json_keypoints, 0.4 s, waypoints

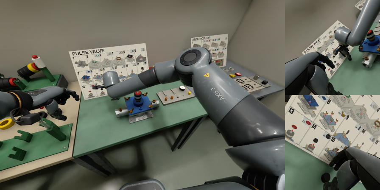R 648 100 50, 0 0 -100, 100 1 0, 43, tips 17 17 124, 26 76 125, 6 76 124, -13 40 67. L 418 242 219, 19 -5 -98, -95 24 -19, 46, tips 17 -4 124, 27 -89 125, 6 -44 75, -13 -40 66. Base. Head -8 45. Camera 131 -11 535, 70 -10 -71, -14 -99 0
{"right": {"points": [647.4, 100.8, 170.2, 616.4, 100.1, 50.1, 679.1, 100.8, 50.3], "thumb": [17.1, 16.7, 123.5], "index": [26.2, 76.0, 124.7], "middle": [5.6, 75.7, 124.4], "ring": [-13.1, 40.3, 67.0]}, "left": {"points": [395.6, 248.3, 336.6, 386.6, 249.8, 212.5, 449.7, 234.1, 225.4], "thumb": [17.0, -3.6, 123.7], "index": [27.4, -88.8, 125.2], "middle": [5.6, -43.9, 74.8], "ring": [-13.1, -40.4, 66.3]}, "base": [0.0, 0.0, 0.000], "head": [-0.139, 0.785]}

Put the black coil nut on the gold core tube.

{"right": {"points": [647.3, 100.1, 164.8, 616.9, 99.5, 44.5, 679.3, 100.2, 45.0], "thumb": [17.1, 17.2, 123.5], "index": [26.2, 75.8, 124.8], "middle": [5.6, 76.1, 124.7], "ring": [-13.1, 40.3, 67.3]}, "left": {"points": [395.6, 247.7, 337.4, 386.0, 249.3, 213.3, 449.4, 234.2, 225.9], "thumb": [16.3, -2.9, 123.6], "index": [27.7, -88.9, 125.2], "middle": [5.6, -43.7, 74.0], "ring": [-13.3, -40.3, 65.8]}, "head": [-0.140, 0.785]}
